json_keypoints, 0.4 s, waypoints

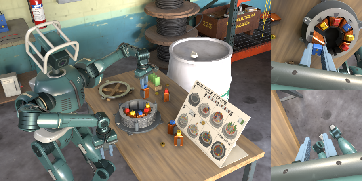R 442 -140 132, 0 0 -100, -52 -85 -1, 30. L 336 378 211, 1 0 -100, -17 -98 -1, 22. Base. Camera 1164 -901 1130, -49 70 -53, 84 55 -5
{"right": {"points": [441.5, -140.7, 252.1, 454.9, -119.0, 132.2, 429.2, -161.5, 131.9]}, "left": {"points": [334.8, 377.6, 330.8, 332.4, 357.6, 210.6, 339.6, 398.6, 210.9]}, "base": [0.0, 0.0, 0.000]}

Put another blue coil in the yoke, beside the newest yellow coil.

{"right": {"points": [441.4, -140.3, 252.7, 454.9, -118.6, 132.8, 429.2, -161.0, 132.6]}, "left": {"points": [333.8, 376.2, 277.3, 332.5, 366.1, 157.3, 336.1, 385.8, 157.3]}}
